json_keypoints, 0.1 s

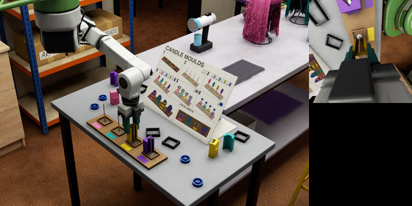R 565 -53 938, 0 0 -100, -100 1 0, 37. Base. Camera -291 -1131 1944, 57 62 -54, 74 -67 0
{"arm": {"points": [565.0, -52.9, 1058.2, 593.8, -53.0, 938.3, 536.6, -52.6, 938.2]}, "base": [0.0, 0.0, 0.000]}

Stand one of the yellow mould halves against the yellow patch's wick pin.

{"arm": {"points": [565.1, -52.8, 1052.9, 575.5, -52.8, 932.9, 555.1, -52.7, 932.9]}, "base": [0.2, 0.0, 0.000]}
